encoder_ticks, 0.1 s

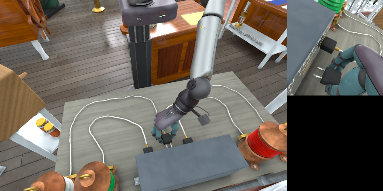R joints -38 92 -58 67 33 40 98, 676 -35 917, 24 0 -97, 0 -100 0, 29, tips 14 23 125, 25 66 126, 6 67 126, -10 41 56, -22 41 51. Torso joints 883. Base. Camera 884 -147 1477, -61 10 -78, 20 98 -4
1619,3092,1383,2811,2428,2499,3167,29,14,23,125,25,66,126,6,67,126,-10,41,56,-22,41,51,883,0,0,2048

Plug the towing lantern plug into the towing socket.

1622,3094,1381,2803,2427,2503,3169,14,16,46,119,23,55,122,6,56,122,-10,43,56,-21,41,51,883,0,0,2048
